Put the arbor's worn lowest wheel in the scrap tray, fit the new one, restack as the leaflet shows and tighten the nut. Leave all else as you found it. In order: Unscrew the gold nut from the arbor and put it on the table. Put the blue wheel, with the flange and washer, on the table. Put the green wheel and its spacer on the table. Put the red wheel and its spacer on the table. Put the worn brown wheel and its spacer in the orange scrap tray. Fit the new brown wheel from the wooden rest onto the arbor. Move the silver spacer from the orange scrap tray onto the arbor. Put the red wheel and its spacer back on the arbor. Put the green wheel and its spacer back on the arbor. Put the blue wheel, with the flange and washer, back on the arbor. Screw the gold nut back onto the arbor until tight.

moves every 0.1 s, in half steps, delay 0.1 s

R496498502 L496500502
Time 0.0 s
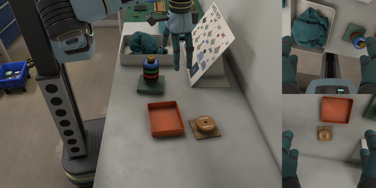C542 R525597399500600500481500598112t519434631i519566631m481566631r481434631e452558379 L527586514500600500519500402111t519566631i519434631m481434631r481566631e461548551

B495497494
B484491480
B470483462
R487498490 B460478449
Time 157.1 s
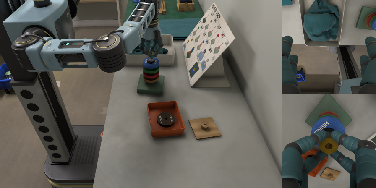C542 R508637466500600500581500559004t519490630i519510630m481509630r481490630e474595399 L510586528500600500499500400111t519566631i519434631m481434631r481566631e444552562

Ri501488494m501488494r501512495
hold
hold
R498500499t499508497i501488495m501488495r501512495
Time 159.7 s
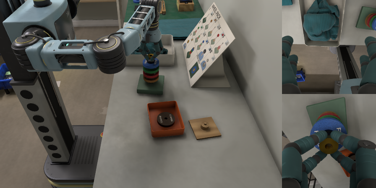C542 R508640466500600500591500458004t519490629i519510630m481510630r481489630e474596398 L510586528500600500499500400111t519566631i519434631m481434631r481566631e444552562

R498500499500632500500i502491496m502490495r502509496
R498500499500632500500i502491496m502490495r502509496
R498500499498632499500i502492496m502490495r502508496
R498500499498632499500i502492497m502490496r502508497
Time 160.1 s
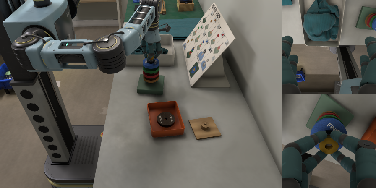C542 R508640466499600500535500406004t518489630i519510630m481510630r481490630e474595398 L510586528500600500499500400111t519566631i519434631m481434631r481566631e444552562

R498500499498632499500i502492497m502490496r502508497
R498500499501632498500i502492497m502490496r502508497
R498500499501632498500i502492496m502490495r502508496e500492500
R498500499500632500500i502491496m502490495r502508496
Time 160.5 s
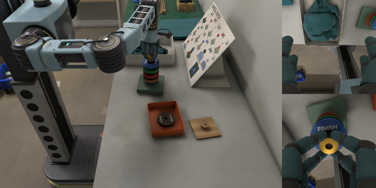C542 R508640466500600500459500409005t518490630i519510630m481510630r481490630e474595398 L510586528500600500499500400111t519566631i519434631m481434631r481566631e444552562

R498500499500632500500i502491496m502489495r502508496
R498498499500632500500i502492497m502490496r502508497
R498498499500632500500i502492497m502490496r502508497
R498498499500634500500i502491497m502490496r502508497
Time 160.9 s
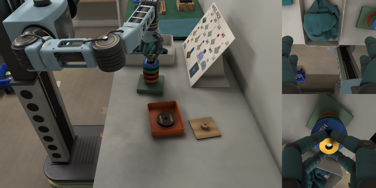C542 R508640466500600500407500464004t518490630i519510630m481510630r481490629e473594398 L510586528500600500499500400111t519566631i519434631m481434631r481566631e444551562

R498498499500634500500i502491497m502489496r502508497
R498498499500632500500i502491496m502489495r502508497
R498498499500632500500i502491496m502489495r502508497
R498498499500632500500i502491496m502489495r502508497
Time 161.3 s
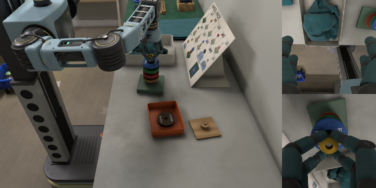C542 R508640466500600500408500540005t518490630i519511630m481510630r481490630e473593398 L510586528500600500499500400111t519566631i519434631m481434631r481566631e444551562

R498498499501632498500i502491496m502490496r502508497
R498498499501632498500i502491496m502490496r502508497
R498498499501632498500i502492496m502490495r502508496
R498498499500610500500i502492496m502490495r502508496
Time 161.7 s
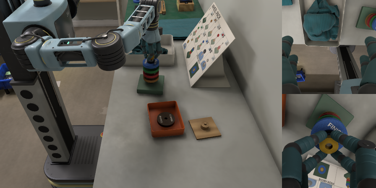C542 R508640466500600500463500593005t518489630i519510630m481510630r481490630e473593398 L510586528500600500499500400111t519566631i519434631m481434631r481566631e444551562

R498498499500568500500i502492496m502490495r502508496
Ri502492497m502490496r502508497
Ri502492497m502490496r502508497
Ri502492497m502490496r502508497
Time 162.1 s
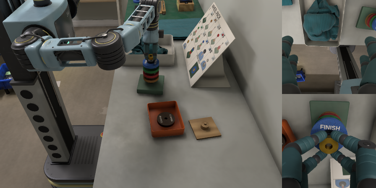C542 R508640466500600500511500599005t518489630i519510630m481510630r481489630e473592398 L510586528500600500499500400111t519566631i519434631m481434631r481566631e444551562

Ri502491497m502490496r502508497
Rt500505498i502493498m502492497r502506498
Rt500502499i501498499m501497499r501502499
R498498499500492500500t500499500i500501500m500501500r500499500
R498498499500454500500t500497500i500503500m500503500r500497500
R498498499500410500500t500496500i500504500m500504500r500496500
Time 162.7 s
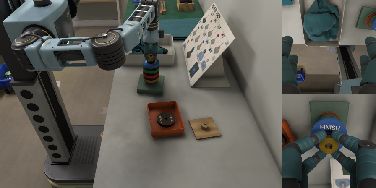C542 R508640466500600500509500600007t519488630i519512630m481511630r481488630e473592398 L510586528500600500499500400111t519566631i519434631m481434631r481566631e444551562

R498498499500378500500
R497500498500364500500
R497500498500360500500
R498500499500360500500m500501500
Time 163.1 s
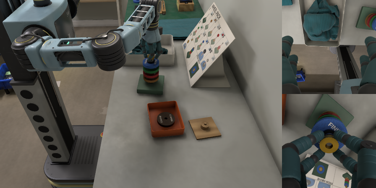C542 R508640466500600500443500582014t519485630i519515630m481514630r481485630e473593398 L510586528500600500499500400111t519566631i519434631m481434631r481566631e444551562

R497498500500360500500t500499500i500501500m500502500r500499500
R497498500500360500500t500498500i500502500m500503500r500498500
R498498499500360500500t500498501
R497498498500360500500i500502501r500498501
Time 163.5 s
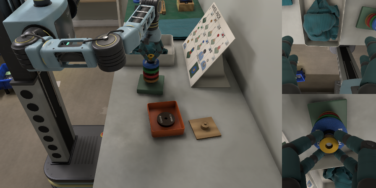C542 R508640466500600500401500514016t519484630i519516630m481516630r481484630e473594398 L510586528500600500499500400111t519566631i519434631m481434631r481566631e444551562

R497500498500360500500t500499501
R497500498500360500500
R498500499501360498500
R498498499501360498500m500500501
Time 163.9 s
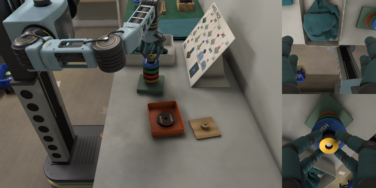C542 R508640466499600500423499436019t519482631i519518631m481518630r481482631e474594398 L510586528500600500499500400111t519566631i519434631m481434631r481566631e444551562

R498498499501360498500
R498498499500360500500
R498500499500360500500
R498500499500360500500
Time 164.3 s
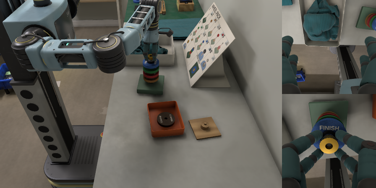C542 R508640466500600500495500400019t519482631i519518631m481518631r481482631e474595398 L510586528500600500499500400111t519566631i519434631m481434631r481566631e444551562

R497500498500360500500
R497498498500360500500
R496498499500360500500
R497498500500360500500
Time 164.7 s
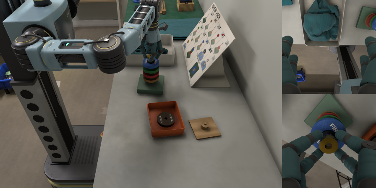C542 R508640466500600500570500428019t519482631i519518631m481518631r481482631e474596398 L510586528500600500499500400111t519566631i519434631m481434631r481566631e444551562

R498498499500360500500
R498500499500360500500
R498500499500360500500
R498500499500360500500
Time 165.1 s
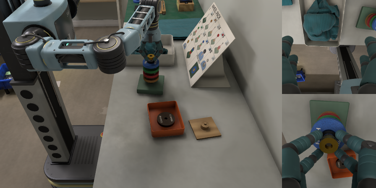C542 R508640466500600500600500503019t519482631i519518631m481518631r481482631e474596398 L510586528500600500499500400111t519566631i519434631m481434631r481566631e444551562

R498498499500360500500
R497498498500366500500
R497498498500404500500
hold
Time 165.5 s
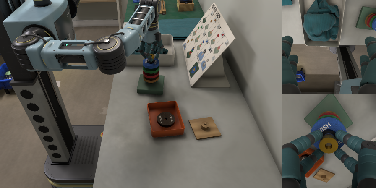C542 R508640466500600500567500574019t519482631i519518631m481518631r481482631e474596398 L510586528500600500499500400111t519566631i519434631m481434631r481566631e444551562

R498500499
hold
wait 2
Rt500505500i500495500m500494500r500505500
hold
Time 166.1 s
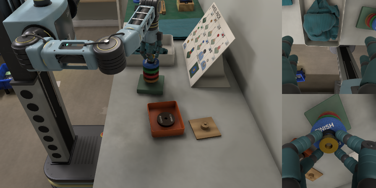C542 R508640466500600500557500582019t519482631i519518631m481518631r481482631e474596398 L510586528500600500499500400111t519566631i519434631m481434631r481566631e444551562

Rt500505500i500495500m500494500r500505500
R498498499500508500500t500501499i500498499m500498499r500502499
R498498499500546500500t500504499i500494498m500494498r500506498
R498498499500590500500t500504498i500493497m500493497r500507497
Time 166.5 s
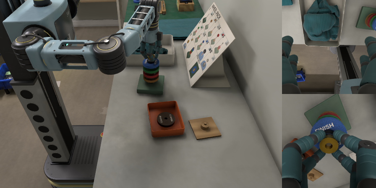C542 R508640466500600500558500582011t519487631i519514631m481512631r481486631e474596398 L510586528500600500499500400111t519566631i519434631m481434631r481566631e444551562

R497498498500624500500i500494498m500494498r500506498
R496498499500636500500t500504499i500494498m500495498r500506498
R496498499500640500500t500504498i500493497m500494497r500507497
R497498500501640498500t500505498i500492497m500493497r500508497
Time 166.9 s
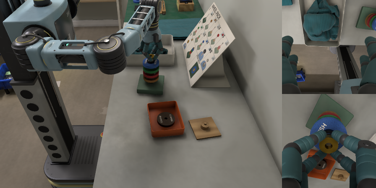C542 R508640466500600500594500534007t519489630i519512630m481509630r481489630e474596398 L510586528500600500499500400111t519566631i519434631m481434631r481566631e444551562

R497498500501640498500i500490496m500492496r500509496
R497498500501640498500t499505498i500489496m500491496r500510496
R497498500500640500500e498494499
R497498500500640500500
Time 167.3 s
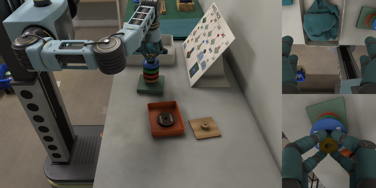C542 R508640466500600500589500454005t519490630i519511630m481509630r481489630e474596398 L510586528500600500499500400111t519566631i519434631m481434631r481566631e444551562

R497498500500640500500
R497498500500640500500
R498498499501642498500
R498498499500642500500
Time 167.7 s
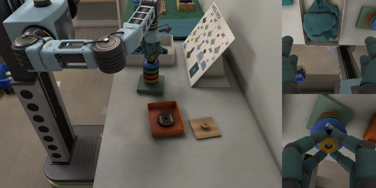C542 R507640466500600500526500404005t519490630i519511630m481509630r481490630e474595398 L510586528500600500499500400111t519566631i519434631m481434631r481566631e444552562

R500498500500640500500
R500498500500640500500
R500498500500640500500
R498498499500640500500
